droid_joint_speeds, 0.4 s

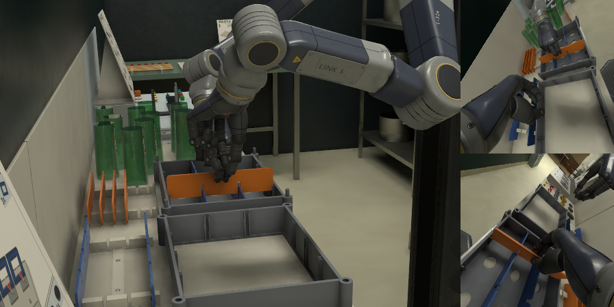R joints 18 50 -87 72 77 -51 -47, 436 70 86, 1 1 -100, -1 100 1, 0, tips 16 40 124, 23 54 124, 6 54 124, -10 43 56, -22 41 51. L joints 65 44 -51 79 70 -96 -70, 466 335 192, 0 0 -100, -42 91 0, 15, tips 15 -32 124, 24 -62 125, 6 -61 125, -10 -40 66, -22 -39 60. Torso joints 723. Base. Camera 609 1262 475, -15 -95 -27, -99 17 -3

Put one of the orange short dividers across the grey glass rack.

[0.00, -0.02, 0.00, -0.02, -0.01, 0.01, -0.02, 1.00, 0.000, 0.000, 0.000, 0.000, 0.000, 0.000, 0.000, 0.000, 0.000, 0.000, 0.000, 0.000, 0.000, 0.000, 0.000, 0.00, 0.00, 0.00, 0.00, 0.00, 0.00, 0.00, 0.85, 0.000, 0.000, 0.000, 0.000, 0.000, 0.000, 0.000, 0.000, 0.000, 0.000, 0.000, 0.000, 0.000, 0.000, 0.000, 0.000, 0.000, 0.000, 0.000]
